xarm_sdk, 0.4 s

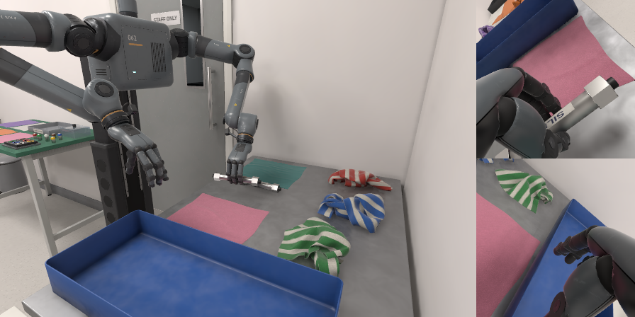R 398 -313 1000, 0 0 -100, 100 0 0, 96, tips 17 -13 122, 29 106 123, 6 107 125, -18 107 121. L 473 40 868, 0 1 -100, -15 99 1, 17, tips 18 -33 122, 25 -66 124, 6 -67 124, -14 -67 121. Base. Camera 920 -754 1260, -45 83 -32, 88 48 0
right.set_servo_cartesian([397.9, -313.0, 1000.0, -179.9, 0.0, 90.0])
right.set_gripper_position(850)
right.move_thumb(16.8, -12.7, 121.9)
right.move_index(29.1, 106.0, 123.5)
right.move_middle(5.6, 107.0, 124.6)
right.move_ring(-18.0, 106.8, 121.1)
left.set_servo_cartesian([472.6, 39.7, 868.4, 179.6, 0.0, -171.4])
left.set_gripper_position(152)
left.move_thumb(18.2, -32.7, 121.8)
left.move_index(25.3, -66.3, 124.0)
left.move_middle(5.6, -66.5, 123.9)
left.move_ring(-14.4, -67.1, 121.0)
base.move(0.0, 0.0, 0.0)

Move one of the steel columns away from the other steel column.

right.set_servo_cartesian([397.4, -312.1, 1000.6, -180.0, 0.0, 90.0])
left.set_servo_cartesian([473.6, 6.5, 875.2, 180.4, -0.2, -159.7])
left.set_gripper_position(22)
left.move_thumb(22.2, -59.9, 109.7)
left.move_index(23.5, -48.4, 117.7)
left.move_middle(5.6, -58.7, 121.0)
left.move_ring(-14.7, -65.2, 119.8)
